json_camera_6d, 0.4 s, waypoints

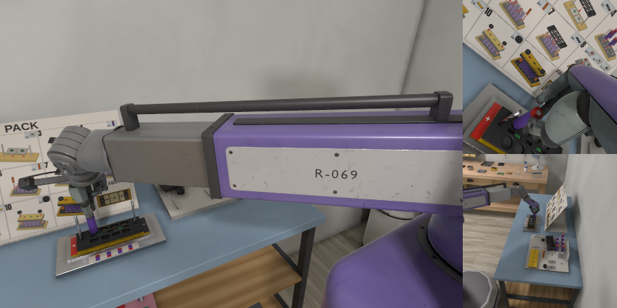R -337 133 651, 0 90 44, -47 -39 79, 10, tips 15 36 122, 23 62 123, 6 61 123, -8 28 64, -17 31 57. Base. Camera 1317, 0 -91 -42
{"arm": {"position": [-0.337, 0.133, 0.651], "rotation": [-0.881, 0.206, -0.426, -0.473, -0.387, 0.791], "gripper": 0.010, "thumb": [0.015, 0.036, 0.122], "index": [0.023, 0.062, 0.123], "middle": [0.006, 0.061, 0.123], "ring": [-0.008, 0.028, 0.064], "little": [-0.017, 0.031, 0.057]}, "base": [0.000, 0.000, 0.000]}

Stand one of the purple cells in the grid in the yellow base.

{"arm": {"position": [-0.337, 0.142, 0.654], "rotation": [-0.881, 0.206, -0.426, -0.473, -0.388, 0.791], "gripper": 0.000, "thumb": [0.015, 0.048, 0.117], "index": [0.022, 0.055, 0.121], "middle": [0.006, 0.053, 0.120], "ring": [-0.008, 0.028, 0.063], "little": [-0.016, 0.031, 0.057]}, "base": [0.000, 0.000, 0.000]}
